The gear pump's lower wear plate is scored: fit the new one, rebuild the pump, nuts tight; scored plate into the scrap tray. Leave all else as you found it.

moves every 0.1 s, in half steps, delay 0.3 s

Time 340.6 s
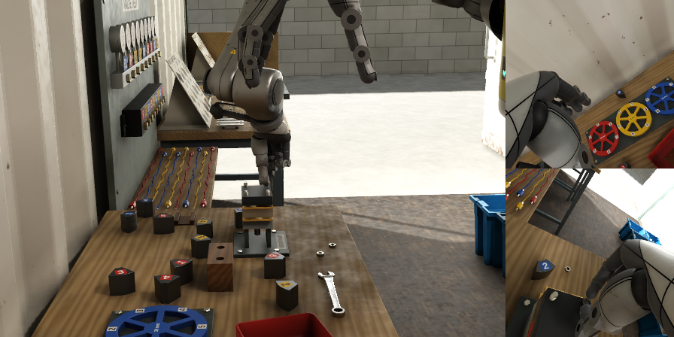C514 R508593577500600500530500595000t518539623i519563624m507547580r489544571e528481603 L515520429500600500600500500104t509510633i525388635m506387635r489387631e602471366

R501504503500596500500t500505498m500500497r500500497
R501504503499612502500t500506498i501494498r500500497
R501504503499618502500m500500497r500500498
R503504503498620499500e522536560
R503504503498620499500
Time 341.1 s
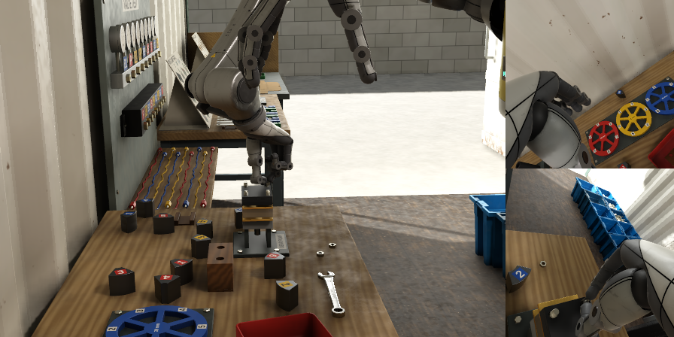C514 R508593577500600501576499565000t518539622i519562623m507547578r489544569e528486606 L515520429500600500600500500104t509510633i525388635m506387635r489387631e602472366

R500504504497620501500
R500504504497620501500
R502504505497620501500i501495498m500501499r500501499
R502504505498620499500e565498582
R502504505500620500500
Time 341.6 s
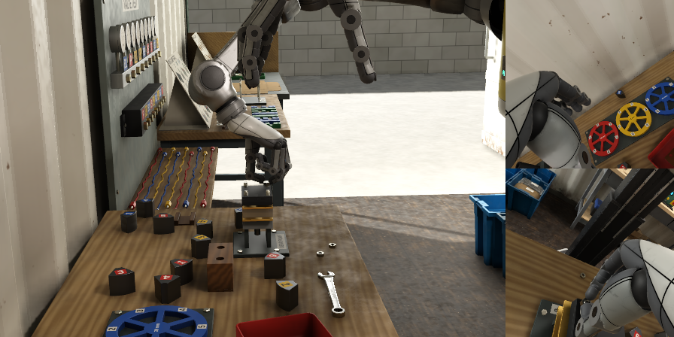C514 R507593577500600501589500454000t518539622i519562624m507547576r489544567e538494627 L515520429500600500600500500104t509510633i525388635m506387635r489387631e602471366

R503504503499620502500
R505504504499622502500
R505504504497622501500
R505504504497620501500
R504504502497620501500
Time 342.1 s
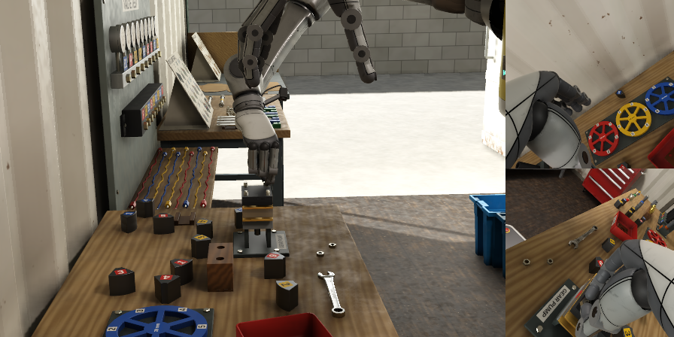C514 R507593578500600501511501401000t518539622i519562624m507548575r489545567e552491643 L515520429500600500600500500104t509510633i525388635m506387635r489387631e602471366

R503502499498620504500e491468485
R503502499499620502500e490508493
R506504502502620501500t501508498i500497499e488556502
R507506503503620499500t501509498
R506506502503620499500
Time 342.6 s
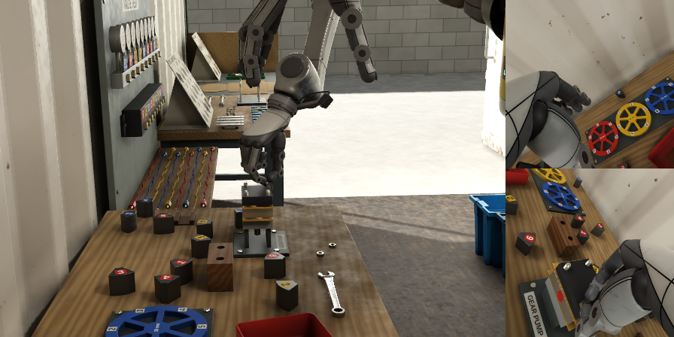C514 R507592578500600499412499453000t517537622i519560623m507548575r489545567e559483648 L515520429500600500600500500104t509510633i525388635m506387635r489387631e602472366

R504504500503622499500t501507498e420538433
R504504500502618501500e420532422
R504502500502606501500
R504502500503588499500e448518439
R504502500503552499500
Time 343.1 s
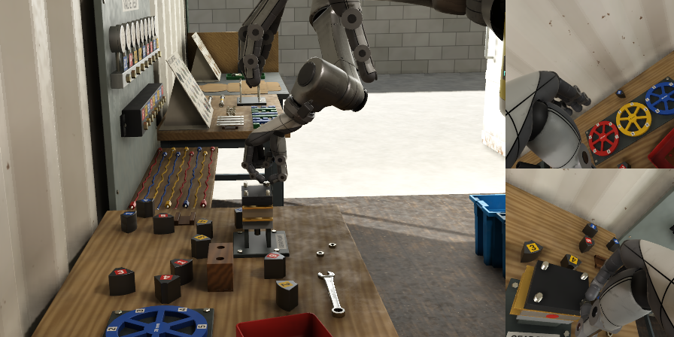C514 R508593578500600499417501555000t518539622i519561623m507548575r489545567e546495638 L515520429500600500600500500104t509510633i525388635m506387635r489387631e601472366

hold
hold
hold
R503498503500500500500
hold
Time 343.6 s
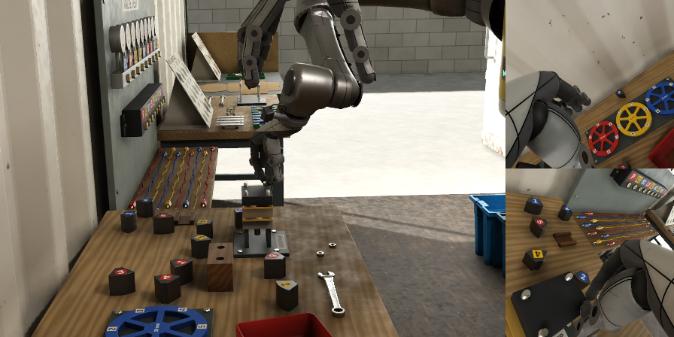C514 R508593578500600500446500584000t518539622i519562624m507548575r489545567e539497630 L515520429500600500600500500104t509510633i525388635m506387635r489387631e602472366

R502500501
Rt501508497i501494497m500500499r500500499
Rt501505498i501496498
R502502501500504500500t500501500i500499500m500500501r500500501
R500502500t500499500i500501500m500500501r500500501
hold
R502500501500494500500t500498500i500502500
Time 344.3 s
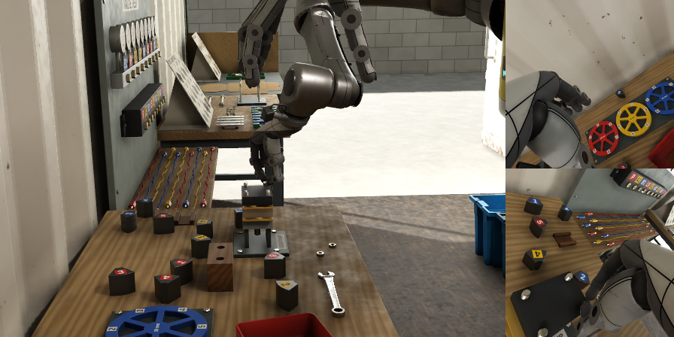C514 R508592578500600500447500585000t518539622i519562624m507548574r489545566e539497630 L515520429500600500600500500104t509510633i525388635m506387635r489387631e602472366

R504498502500490500500t500498500
R503494503500476500500t499495500i499505500
R501492503500450500500t499495500i499505500m500500502r500499502
R501492503500424500500m500499503r500499503e539482545
R501496503499404502500m499499504r500499503e556478561
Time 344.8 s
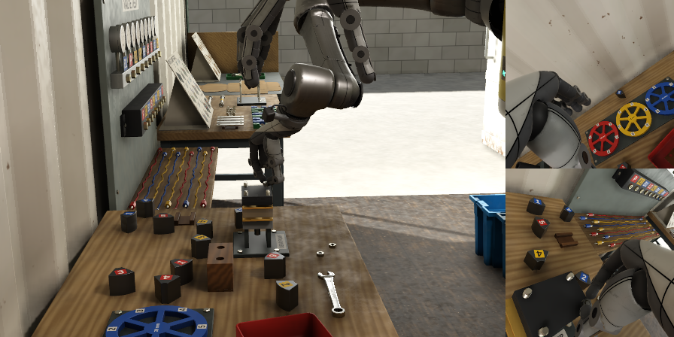C514 R508592578500600500440500580004t517536622i519565624m507548575r489545567e540497631 L515520429500600500600500500104t509510633i525388635m506387635r489387631e602472366

R501498503497390501500m499500502r500500502
R503500503498384499500m500500502e577472568
R503498503498384499500r500500501
R501498503497382501500m500500501
R499498502497382501500
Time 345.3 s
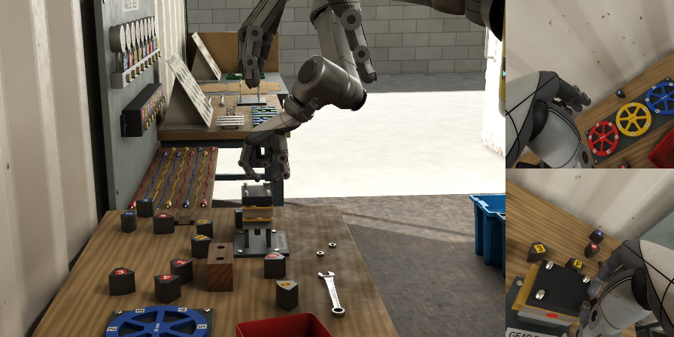C514 R507592578501600501400501507009t517533623i518569624m507547579r489544570e555491646 L515520429500600500600500500104t509510633i525388635m506387635r489387631e602472366

R502498501496384498500
R500496500496384498500
R498496499498384499500
R499494497498384499500e444500454
R501494498498384499500e450536465
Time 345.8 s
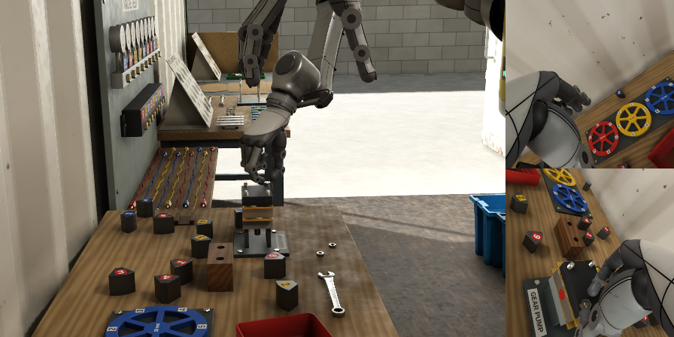C514 R507592578500600501437501423009t517532623i518569624m507547580r489544571e562485651 L515520429500600500600500500104t509510633i525388635m506387635r489387631e602472366

R503500503501384498500e447550462
R503502503502384496500
R502500501502384496500
R502496496501384498500
R502496496503384499500
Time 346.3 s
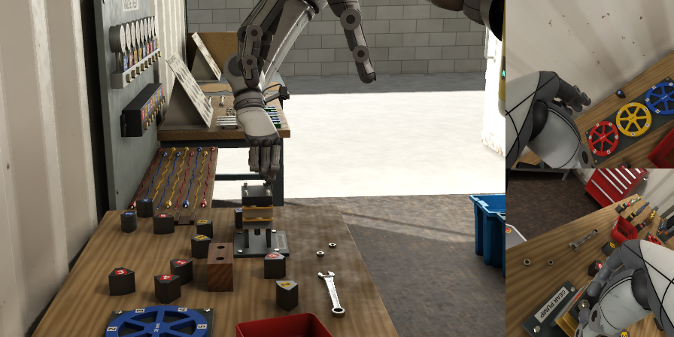C514 R507592578499600500545500411009t517532623i518569624m507547580r489544571e547489638 L515520429500600500600500500104t509510633i525388635m506387635r489387631e602472366

R502498496503384499500e439498404
R503498499503384499500
R503496499503382499500e464496428
R503498499502382501500
R503502499502384501500
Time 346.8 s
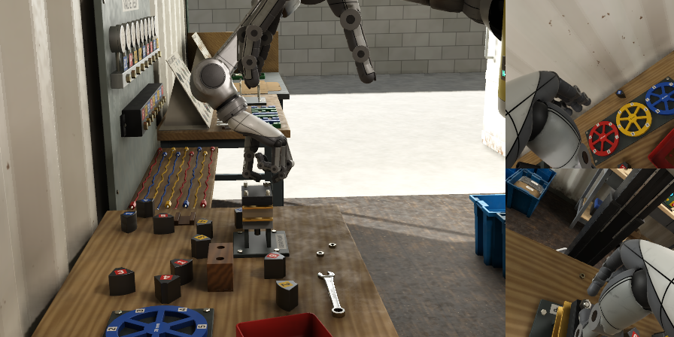C514 R507592577500600499599500484009t517532623i518569624m507547580r489544571e535490622 L515520429500600500600500500104t509510633i525388635m506387635r489387631e602471366

R502502501502390501500
R502504501504402500500
R502502501502424501500
R502500501502460501500
hold
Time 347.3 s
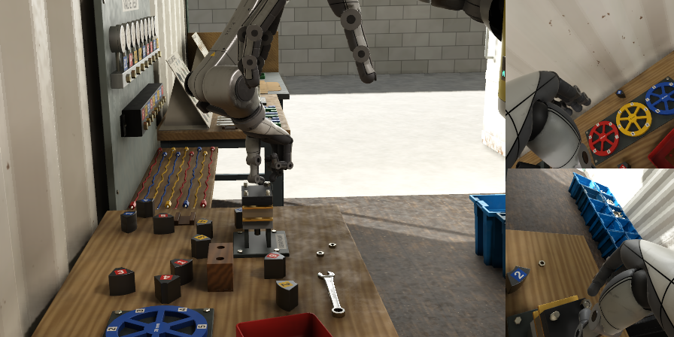C514 R508593578500600500558500581009t517532623i518569624m507547580r489544571e528484605 L515520429500600500600500500104t509510633i525388635m506387635r489387631e602472366

R502500501
hold
Rt500503500i500497500
R502498501500504500500t501506500i501495500
R502498501498506499500i501495500
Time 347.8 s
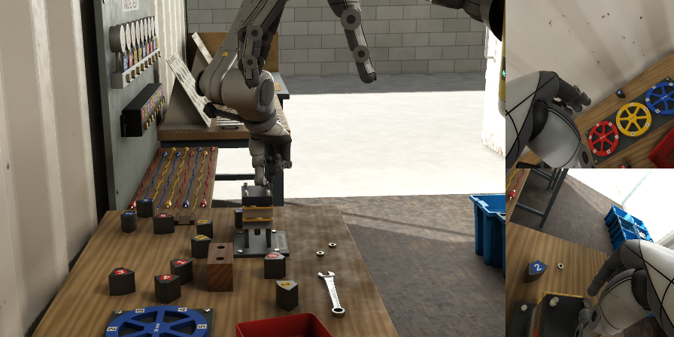C514 R508593577500600500543500590009t517532623i518569624m507547580r489544571e527482603 L515520429500600500600500500104t509510633i525388635m506387635r489387631e602472366

R503498503498508499500t501506500i501494500
R503500503500508500500t501506500i500494500
R504502502500510500500t501506500i500500499
R502502501500524500500t500504498i500496497
R501504503500550500500t500505498i501494497m500500498r500500498
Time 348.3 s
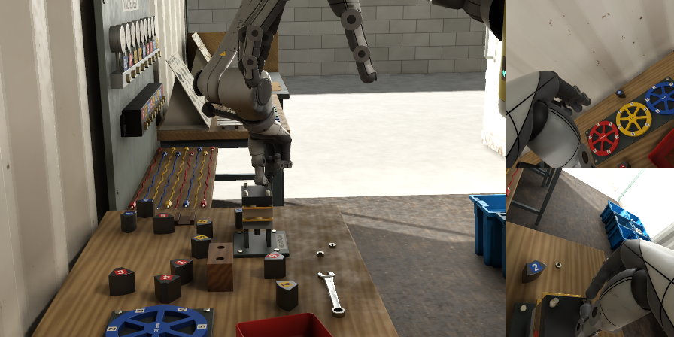C514 R508593577500600500547500588000t518539623i519563624m507547580r489544571e527483604 L515520429500600500600500500104t509510633i525388635m506387635r489387631e602472366

R503504503499576502500t500504498m500500497r500500497e502530520
R501504503499596502500m500500497r500500497
R501504503498610499500t500505498m500500497r500501498
R501504503498614499500t500505498r500501498
R501506503499616502500e529528565
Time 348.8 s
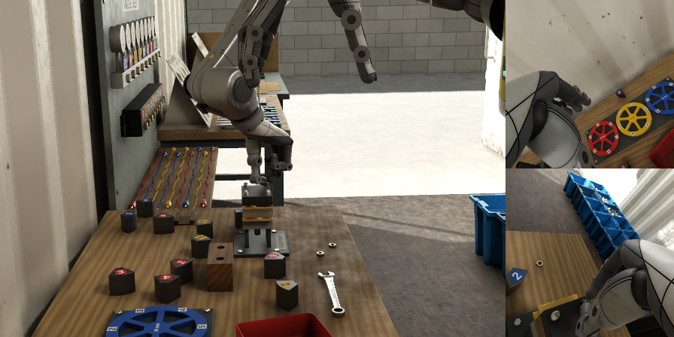C514 R508593577500600500585500553000t518540622i519563624m507547577r489544568e528488609 L515520429500600500600500500104t509510633i525388635m506387635r489387631e602471366

R501504503499616502500
R501504503497616501500
R500504504497616501500
R502504505498616499500e560502578
R503504503498616499500
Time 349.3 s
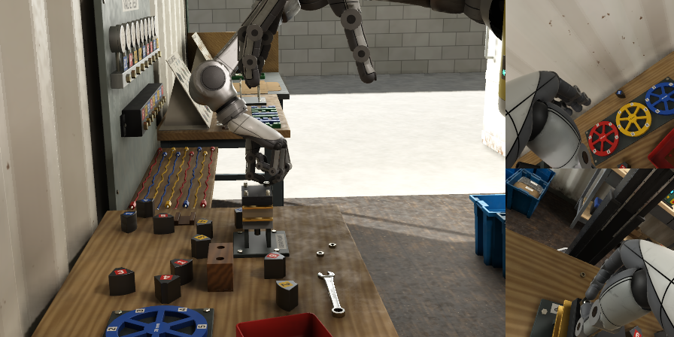C514 R507593577500600501593501463000t518539622i519562623m507547575r489545566e535493623 L515520429500600500600500500104t509510633i525388635m506387635r489387631e602471366

R503504503499616502500
R503504503499616502500
R503504503497616501500
R503504503497616501500
R504504502499616502500
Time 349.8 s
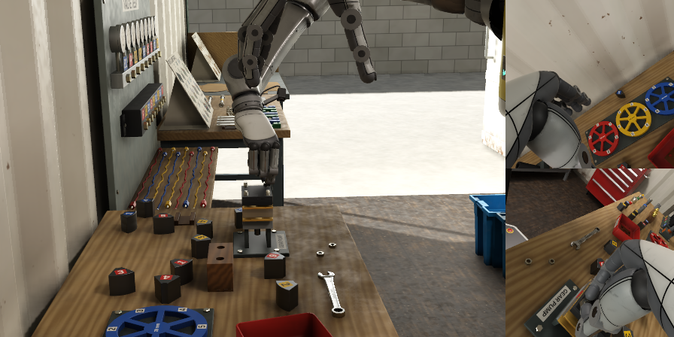C514 R507593577500600501515501401000t518539622i519562623m507547575r489545566e551491643 L515520429500600500600500500104t509510633i525388635m506387635r489387631e602471366

R503504499499616502500e493462486
R503504499497616501500e488492488
R504504500500616500500t500508498i500498499e489536500
R506504502502614501500t501508498e480564496
R506506501503614499500t501509498
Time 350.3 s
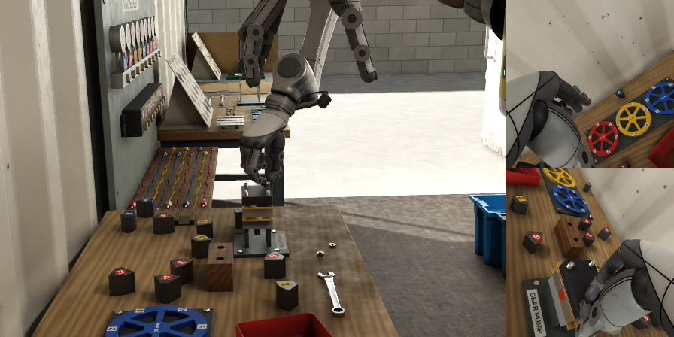C514 R507593578500600500422500437000t518538622i519561623m507547575r489545566e559483648 L515520429500600500600500500104t509510633i525388635m506387635r489387631e602471366

R504504500503616499500t500507498
R503504499502616501500t500507498e421534429
R503502499502610501500t500507498
R503502499504596500500
R503500499503574499500e456518444
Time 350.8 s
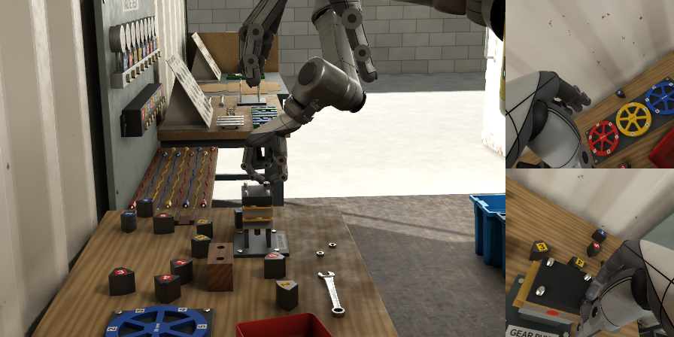C514 R508593578501600499406501535000t518539622i519562623m507547575r489545566e552493644 L515520429500600500600500500104t509510633i525388635m506387635r489387631e602472366

R503500499503540499500
R502500501502514501500
Rt500507498i501494498m500501499r500500499
Rt500508498m500501498
Rt500505499i501496499m500500499
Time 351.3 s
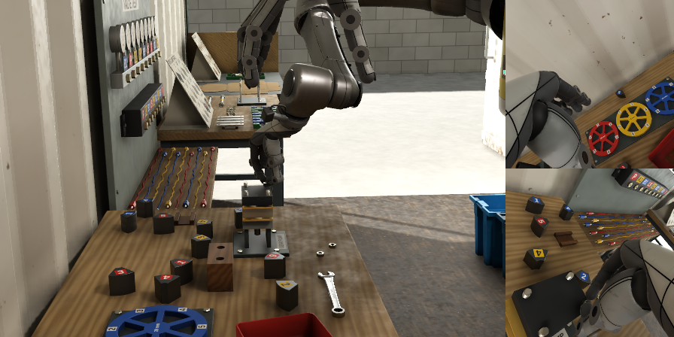C514 R508593578500600500446500584000t518540622i519562623m507547575r489545566e539498630 L515520429500600500600500500104t509510633i525388635m506387635r489387631e602471366

R500502500500504500500t500501500i500499500m500499501r500500501
Rt500499500i500501500
R499502502500500500500
R501500503500494500500t500498500i500502500
R504498502500490500500t500498500
